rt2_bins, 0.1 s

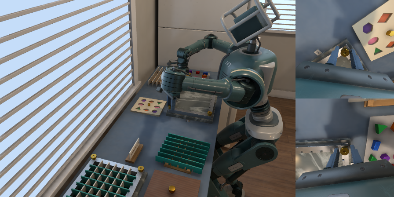R 391 -190 57, 0 0 -100, 18 -98 0, 34. L 389 89 57, 0 0 -100, 69 -72 0, 34. Base. Camera 121 1239 799, 28 -81 -51, -95 -32 -1

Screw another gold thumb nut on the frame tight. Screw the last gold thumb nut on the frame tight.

0 128 128 128 128 128 169 176 128 128 128 128 128 169 177 128 128 128
